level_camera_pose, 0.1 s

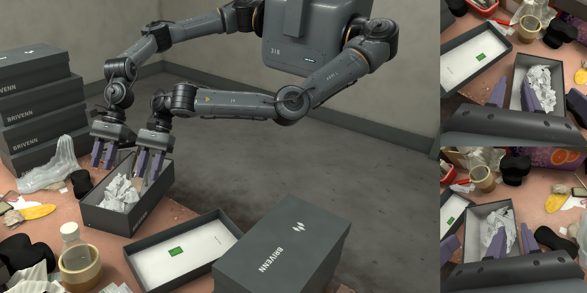R -330 590 873, -20 78 -60, -95 0 32, 32. L -190 590 825, -21 77 -60, -95 -1 32, 33. Base. Camera 729, 1 51 86, 100 -2 0
R417648468480578440405500532032 L453647456479577440405499532033 B500500500

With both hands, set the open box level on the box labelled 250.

R417649468 L452649456479578440405500532033
